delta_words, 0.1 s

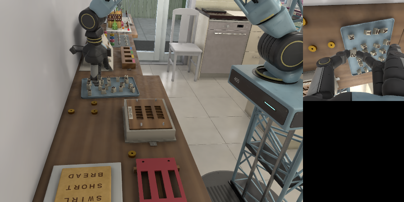R -214 458 1002, -1 99 16, -2 -16 99, 15, tips 0 -21 175, 30 109 169, 0 17 177, -30 109 169. Base. Camera 545, 3 48 87, 100 -7 0

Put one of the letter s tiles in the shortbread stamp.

R right 39 up 19 near 33 ccw 19 close 15t500503499i500505496m500496499r500505496 B500500500
